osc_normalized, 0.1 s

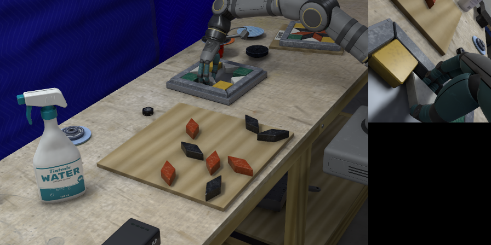R 590 71 32, 2 0 -100, 4 100 0, 27, tips 13 19 104, 20 59 105, 5 59 105. Base. Camera -273 1466 802, 50 -72 -49, -83 -55 -4

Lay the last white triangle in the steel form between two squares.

[0.000, -0.002, -0.002, 0.000, 0.000, 0.000, 0.70, 0.000, -0.039, 0.009, 0.002, 0.019, 0.005, 0.001, 0.017, 0.006, 0.000, 0.000, 0.000]
